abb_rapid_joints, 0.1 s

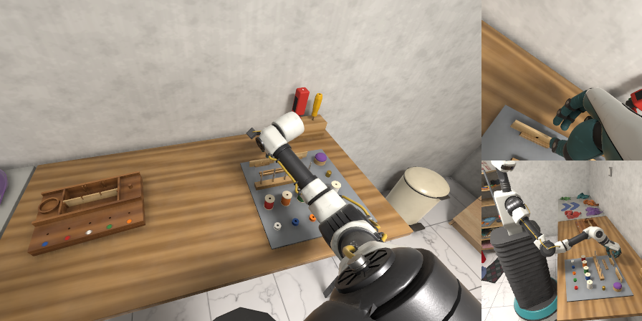R joints 20 39 85 22 -68 25, 524 -526 873, 3 -1 -100, 89 -45 4, 17, tips 15 31 125, 23 62 125, 6 63 125, -10 40 66, -21 39 60. Torso joints 348. Base. Head -37 43. Camera 75 -55 1452, 56 -44 -70, -60 -80 2
MoveAbsJ [19.6,39.2,84.8,22.4,-67.5,24.7], vmax, fine, tool0;
g_MoveTo 16.8;
Set_thumb [14.6,30.9,124.9];
Set_index [23.5,62.5,125.4];
Set_middle [6.4,62.9,125.3];
Set_ring [-9.8,40.3,65.8];
Set_little [-21.2,38.9,59.6];
Set_torso [348.0];
Set_base [0.0,0.0,0.0];
Set_head [-36.9,42.6];

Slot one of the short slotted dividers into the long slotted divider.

MoveAbsJ [17.7,46.5,80.2,32.2,-62.2,19.7], vmax, fine, tool0;
g_MoveTo 17.0;
Set_thumb [14.6,30.2,124.9];
Set_middle [6.1,63.8,125.5];
Set_ring [-9.8,40.4,65.3];
Set_little [-21.0,38.9,59.7];
Set_base [-0.1,0.0,0.0];
Set_head [-36.7,42.6];
